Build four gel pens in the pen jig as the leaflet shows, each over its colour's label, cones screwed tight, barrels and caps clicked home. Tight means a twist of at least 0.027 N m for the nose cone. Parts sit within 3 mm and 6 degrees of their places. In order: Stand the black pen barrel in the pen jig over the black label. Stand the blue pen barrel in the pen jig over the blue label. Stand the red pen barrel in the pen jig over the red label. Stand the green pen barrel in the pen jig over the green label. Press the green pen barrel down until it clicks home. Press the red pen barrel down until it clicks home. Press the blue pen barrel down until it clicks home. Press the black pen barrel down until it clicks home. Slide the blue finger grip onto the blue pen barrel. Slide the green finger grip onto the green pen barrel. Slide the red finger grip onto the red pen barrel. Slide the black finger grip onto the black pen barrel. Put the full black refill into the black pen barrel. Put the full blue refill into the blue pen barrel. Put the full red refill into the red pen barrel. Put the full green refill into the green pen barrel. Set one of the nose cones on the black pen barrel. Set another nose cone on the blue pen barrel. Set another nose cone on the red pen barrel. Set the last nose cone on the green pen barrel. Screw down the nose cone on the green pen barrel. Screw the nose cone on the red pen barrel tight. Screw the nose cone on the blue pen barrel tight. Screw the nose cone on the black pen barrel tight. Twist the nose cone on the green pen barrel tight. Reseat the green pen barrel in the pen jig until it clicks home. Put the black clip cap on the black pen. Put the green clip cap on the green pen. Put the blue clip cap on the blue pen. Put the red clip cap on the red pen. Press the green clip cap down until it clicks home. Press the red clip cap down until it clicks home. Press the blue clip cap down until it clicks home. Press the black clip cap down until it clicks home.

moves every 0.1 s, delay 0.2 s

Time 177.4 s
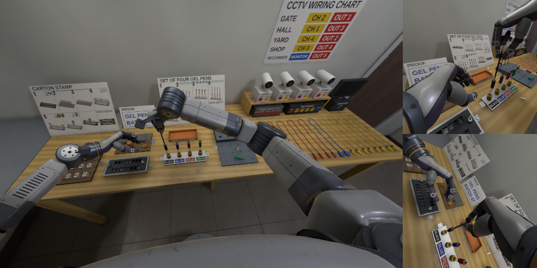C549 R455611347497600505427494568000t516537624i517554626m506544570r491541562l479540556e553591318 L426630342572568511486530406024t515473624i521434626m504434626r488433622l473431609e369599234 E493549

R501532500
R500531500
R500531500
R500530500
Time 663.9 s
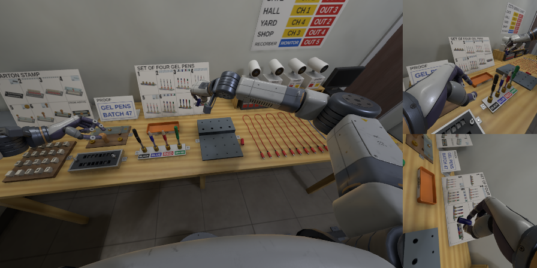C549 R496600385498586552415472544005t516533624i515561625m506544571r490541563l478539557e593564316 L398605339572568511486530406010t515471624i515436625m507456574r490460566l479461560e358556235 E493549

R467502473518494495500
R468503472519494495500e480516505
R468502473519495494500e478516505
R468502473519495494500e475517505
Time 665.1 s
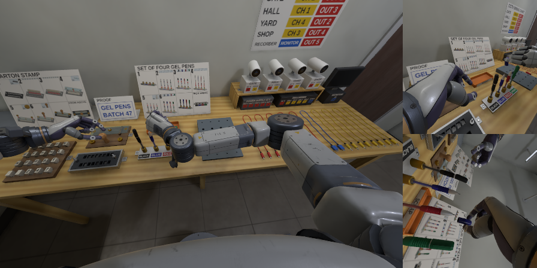C549 R456600354496525597403478502005t516533624i515561625m506544571r490541563l478539557e565584321 L398606339572568511486530406010t515471624i515436625m507456574r490460566l479461560e358556235 E493549

R475506481514500494500
R483508487510500496500
R492506493
R498503497502499499500
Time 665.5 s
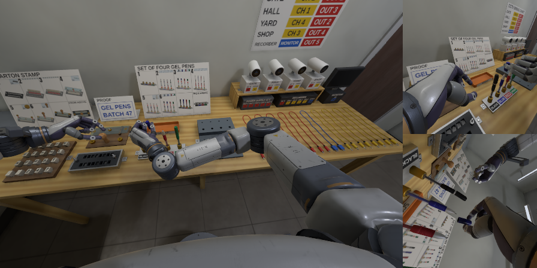C549 R444601344497502600401488497005t516533624i515561625m506544571r490541563l478539557e548588320 L398606339572568511486530406010t515471624i515436625m507456574r490460566l479461560e358556235 E493549

hold
R500500501
hold
hold
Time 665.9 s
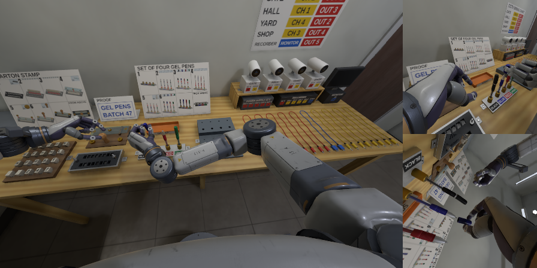C549 R443602344496500600401489496005t516533624i515561625m506544571r490541563l478539557e547588319 L398606339572568511486530406010t515471624i515436625m507456574r490460566l479461560e358556235 E493549

hold
R501499500498500505500
R501499501496500509500e502505498
R501499501496500509500
R500499501497500507500
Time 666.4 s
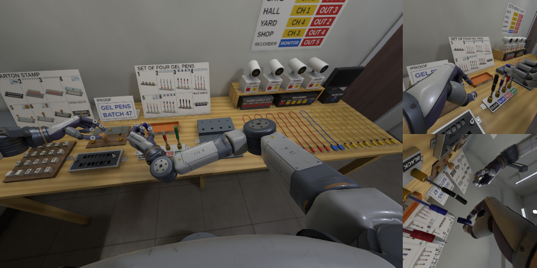C549 R443602344496502600401485496005t516533624i515561625m506544571r490541563l478539557e548589319 L398606339572568511486530406010t515471624i515436625m507456574r490460566l479461560e358556235 E493549

hold
R500500500
hold
hold
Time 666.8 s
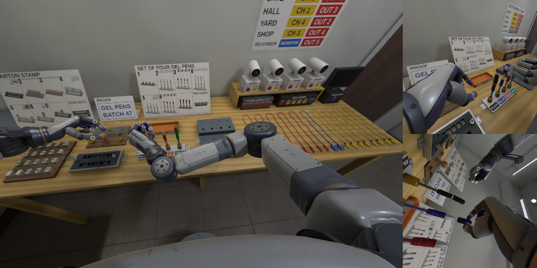C549 R443602344496505600403477497005t516533624i515561625m506544571r490541563l478539557e548591318 L398606339572568511486530406010t515471624i515436625m507456574r490460566l479461560e358556235 E493549

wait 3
R500500500500500501500t500508498i501494499m500500498r500500499l501501498
R500502499t500510497i501492498m500500497r500500497
R501508499m500500497l501501498
R501515500i501492498m500500497r500500497l500500498
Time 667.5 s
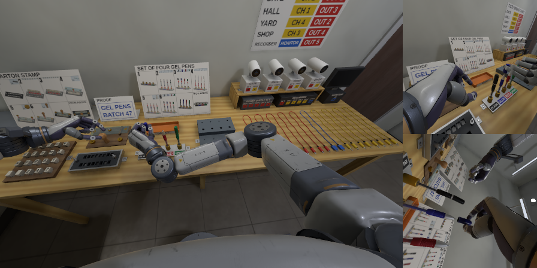C549 R443602344496505600403476497002t516535624i516560626m506544569r490541562l479540556e548591318 L398606339572568511486530406010t515471624i515436625m507456574r490460566l479461560e358556235 E493549

R500517500m500500497r500501497l500500498
R500516500m500500497l500500498
R500516500t505506499i502490497m500500497r500501498l500501498
R500513501e499504498
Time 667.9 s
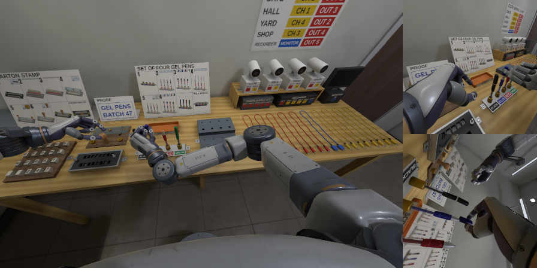C549 R443606344496505600403475497001t512537623i515561626m506544566r490541558l479540553e548594317 L398606339572568511486530406010t515471624i515436625m507456574r490460566l479461560e358556235 E493549

Rt503508498m500501498r500501498l500501499e498500500
R500502500
hold
hold
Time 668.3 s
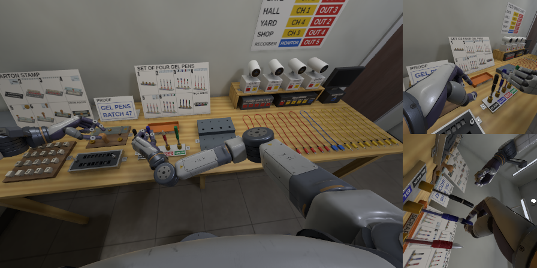C549 R444610344496505600403476497002t514535624i516559626m506545563r490542556l478541552e548595316 L398606339572568511486530406010t515471624i515436625m507456574r490460566l479461560e358556235 E493549

hold
hold
R500497500t504509497i500493498r499501500l500500499
R500495500
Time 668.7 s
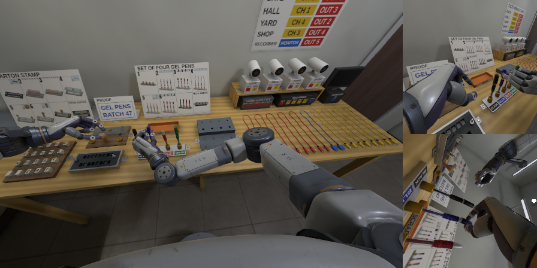C549 R444610344496505600403476497002t514535624i516559625m506545563r490542556l478542551e548595316 L398606339572568511486530406010t515471624i515436625m507456574r490460566l479461560e358556235 E493549

R499494500
R499494500
hold
hold
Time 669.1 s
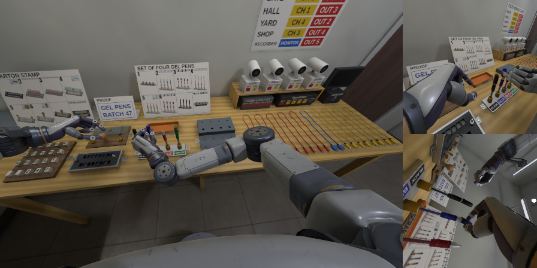C549 R444608344496505600403476497002t515535624i516559626m506545563r489543556l478542551e548594317 L398606339572568511486530406010t515471624i515436625m507456574r490460566l479461560e358556235 E493549

hold
hold
hold
R500503499505500497500
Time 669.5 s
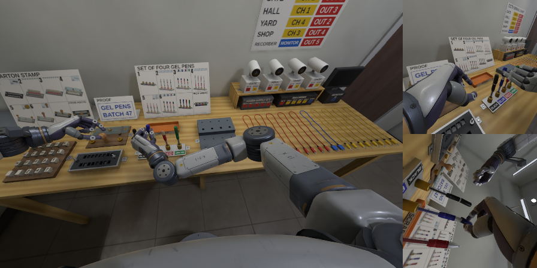C549 R444608344496505600403476497002t515535624i516559626m506545563r489543556l478541551e548594317 L398606339572568511486530406010t515471624i515436625m507456574r490460566l479461560e358556235 E493549

R500506498510500494500
R499509497513500493500
R499508498512500493500e494498500
R500505498508500496500
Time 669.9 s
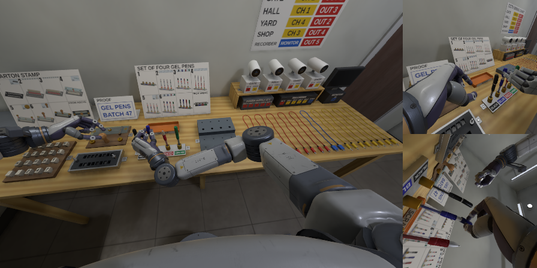C549 R444609343496494600402483495002t515535624i516559626m506545563r489543556l478541551e547595317 L398606339572568511486530406010t515471624i515436625m507456574r490460566l479461560e358556235 E493549

R500502499
R500503500501500500500
R500504500
R499505500
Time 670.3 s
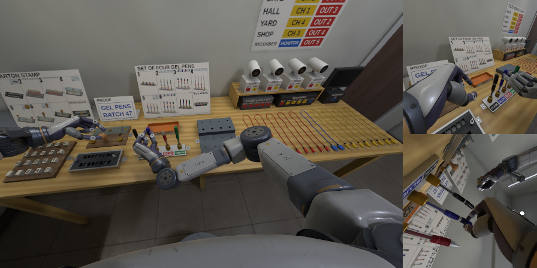C549 R444611343495487599401487494002t516535624i516559626m506545563r489543556l478541551e546594317 L398606339572568511486530406010t515471624i515436625m507456574r490460566l479461560e358556235 E493549

R499505500
R500504500
hold
hold
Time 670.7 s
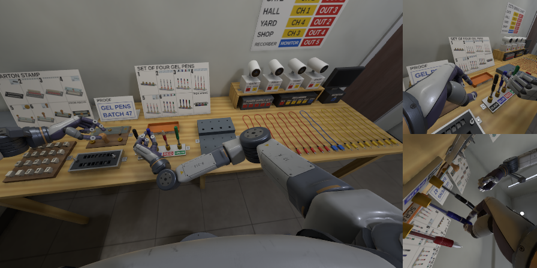C549 R444613343495487599401487494002t516535624i516559626m506545563r489543556l478541551e546595316 L398606339572568511486530406010t515471624i515436625m507456574r490460566l479461560e358556235 E493549

hold
hold
Rt502504499i501496499
Rt501500500i500499500
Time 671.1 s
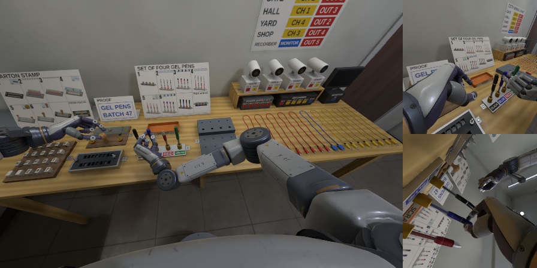C549 R444613343495487599401487494002t515536624i516559626m506545563r489543556l478541551e546596316 L398606339572568511486530406010t515471624i515436625m507456574r490460566l479461560e358556235 E493549

Rt500498500i500502500
Rt500496500i499504500
Rt500493500i499508499m500500502r500499502l500499501
Rm500498506r500500504l501498505
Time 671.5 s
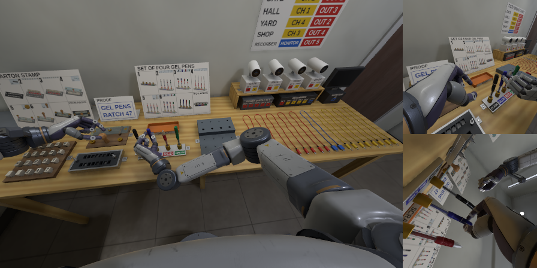C549 R444613343495487599401487494004t515534624i516561626m506545563r489543556l478541551e546595316 L398606339572568511486530406010t515471624i515436625m507456574r490460566l479461560e358556235 E493549

Ri500503500m500499504r500499504l501499504
Rm500499506l501498504
Rm500500505r501497504l501499504
Rm500500505
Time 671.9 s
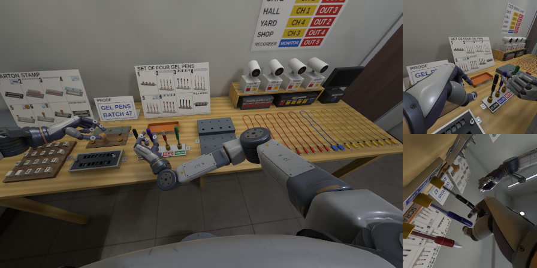C549 R444613343495487599401487494013t515527624i515568625m506544567r490542560l478540555e546596316 L398606339572568511486530406010t515471624i515436625m507456574r490460566l479461560e358556235 E493549

Rr500499504l500501503
Rm500500502l500500501
Rl500500501
R500497499
R500484493r500500501
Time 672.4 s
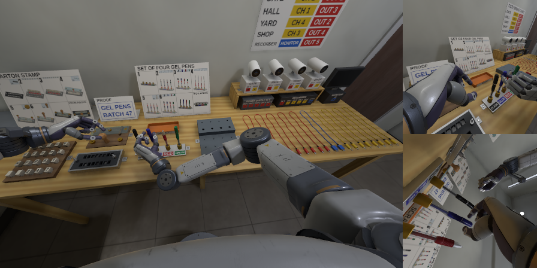C549 R444613343495487599401487494013t515527624i515567626m507543573r490540565l478539559e546596316 L398606339572568511486530406010t515471624i515436625m507456574r490460566l479461560e358556235 E493549

R501469488e500487506
R503455489e502479510
R507451495498500500500e507476511
R515462502492500501500e517481509
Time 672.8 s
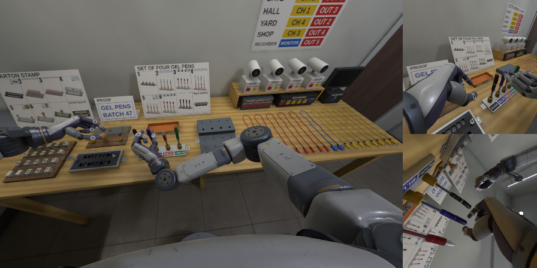C549 R444605339495487599401487494013t515527624i515567626m507543574r490540566l478539560e547591318 L398606339572568511486530406010t515471624i515436625m507456574r490460566l479461560e358556235 E493549

R522478505486499503500e526487506
R529490506482498504500e535490504
R532494506481499505500
R533496507480499505500
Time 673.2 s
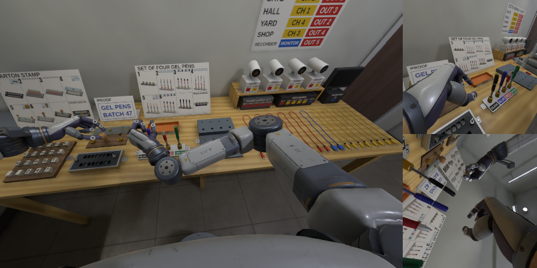C549 R449592340495497600401484494013t515527624i515567626m507543574r490540566l478539560e553585321 L398606339572568511486530406010t515471624i515436625m507456574r490460566l479461560e358556235 E493549

R533497508480499504500
R534498509480499504500
R534498508480499504500e542485494
R534497508480500504500e541481493
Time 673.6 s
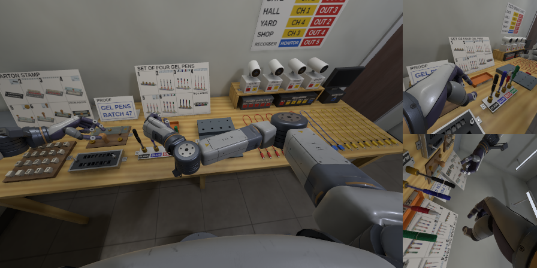C549 R464591343492527596403476498013t515527624i515567626m507543574r490540566l478539560e573581320 L398606339572568511487530406010t515471624i515436625m507456574r490460566l479461560e358556235 E493549

R533496509480500504500
R533497509480500504500
R534498509480500504500
R534498509480501504500
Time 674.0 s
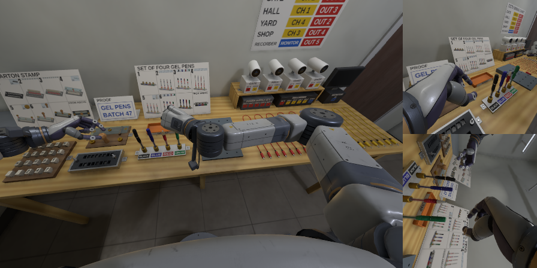C549 R476591345489550586404472504013t515527624i515567626m507543574r490540566l478539560e586576317 L398606339572568511486530406010t515471624i515436625m507456574r490460566l479461560e358556235 E493549

R533498509480501504500
R533498509479501503500
R534498510479501503500
R534498510480501503500e527477480
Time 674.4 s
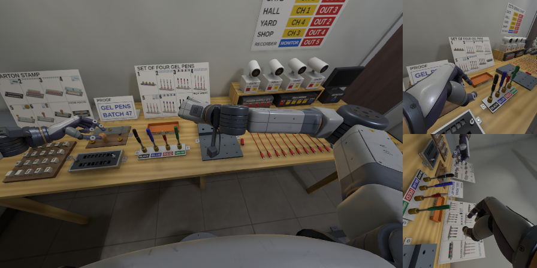C549 R491591348486573567406468515013t515527624i515567626m507543574r490540566l478539560e605567308 L398606339572568511486530406010t515471624i515436625m507456574r490460566l479461560e358556235 E493549

R534499509480501503500e525478480
R533498509480501503500
R533499510479501503500
R533499510479501503500
